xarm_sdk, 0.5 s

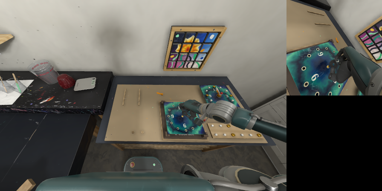R 383 -259 896, 1 0 -100, 87 49 1, 15, tips 17 25 107, 17 66 108, 6 45 65, -10 42 57, -22 41 52. Base. Head 0 54. Camera 124 -5 1441, 59 0 -81, 0 -100 0
arm.set_servo_cartesian([383.4, -259.0, 895.8, 179.4, 0.1, 119.3])
arm.set_gripper_position(133)
arm.move_thumb(17.3, 25.4, 107.2)
arm.move_index(17.5, 66.2, 108.2)
arm.move_middle(6.2, 44.7, 64.8)
arm.move_ring(-9.7, 42.1, 57.3)
arm.move_little(-21.7, 40.9, 52.0)
base.move(0.0, 0.0, 0.0)
head.move(0.1, 54.0)

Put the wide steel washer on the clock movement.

arm.set_servo_cartesian([381.4, -258.9, 894.5, 179.8, -0.2, 119.8])
arm.set_gripper_position(0)
arm.move_thumb(17.3, 28.6, 105.6)
arm.move_index(18.4, 60.2, 105.8)
arm.move_middle(6.2, 44.7, 64.7)
arm.move_ring(-9.9, 41.5, 57.9)
arm.move_little(-21.4, 41.0, 51.9)
base.move(0.0, -0.1, 0.0)
head.move(0.1, 53.9)
